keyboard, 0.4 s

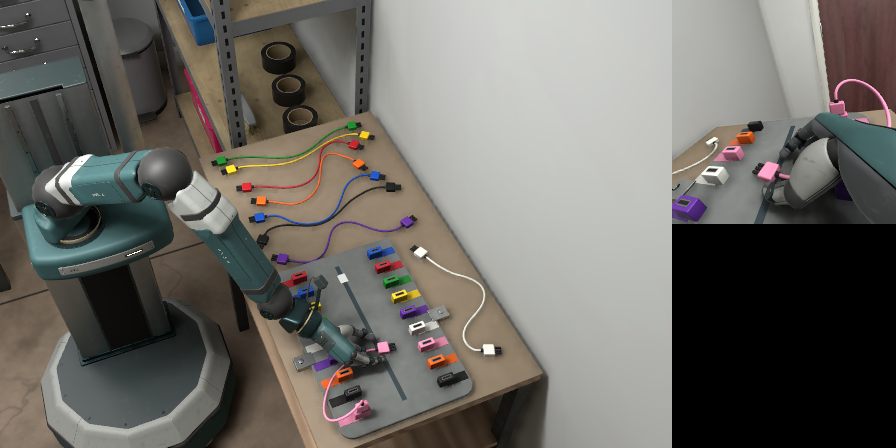R 78 1406 848, 79 55 26, 31 0 -95, 24, tips 15 20 124, 15 75 126, 7 43 74. Base. Camera 1434, 0 76 65, 100 0 0

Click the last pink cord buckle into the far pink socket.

> d11 f7 w4 q1
